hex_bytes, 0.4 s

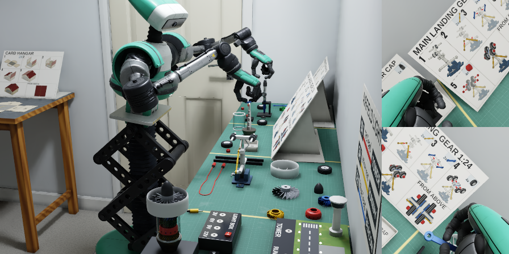R 201 405 1606, -1 100 1, 100 1 0, 0, tips 18 36 106, 19 55 108, 6 46 62, -10 42 56, -22 41 51. L 314 400 2030, 1 100 -1, -87 1 49, 10, tips 17 -29 106, 18 -65 108, 6 -43 74, -10 -40 66, -22 -39 60. Base. Camera 617, -1 29 96, 100 2 0

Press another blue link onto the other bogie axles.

800800800800800800FFF8008008008008008008008008008008008008008008004708717FE8067FD490E518008008008008008008008008008008008008008008007FF7FE804
